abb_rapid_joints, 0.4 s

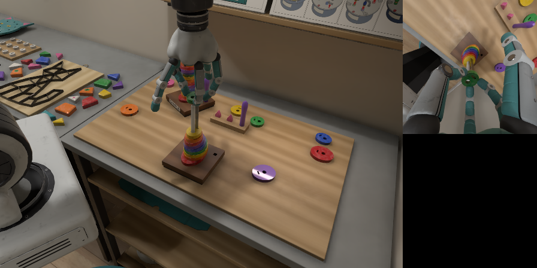R joints -7 -3 123 -2 60 82, 452 42 229, 1 -3 -100, 28 -96 3, 30, tips 0 -21 146, 90 -30 145, 14 19 147, -14 20 146, -90 -30 145. Torso joints 677. Base. Camera 157 -409 570, 44 62 -65, 83 -56 3
MoveAbsJ [-7.2,-2.9,122.7,-2.1,59.7,82.0], vmax, fine, tool0;
g_MoveTo 30.3;
Set_thumb [0.0,-21.4,146.5];
Set_index [90.4,-29.5,144.7];
Set_middle [14.3,19.0,146.8];
Set_ring [-14.2,19.7,146.4];
Set_little [-90.3,-29.6,144.7];
Set_torso [676.9];
Set_base [0.0,0.0,0.0];

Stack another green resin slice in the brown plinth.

MoveAbsJ [-7.2,-1.8,123.9,-2.2,57.3,82.0], vmax, fine, tool0;
g_MoveTo 15.6;
Set_thumb [0.0,-11.7,142.2];
Set_index [89.4,-28.5,144.7];
Set_middle [9.3,10.0,142.8];
Set_ring [-8.5,11.7,143.0];
Set_little [-89.3,-28.6,144.7];
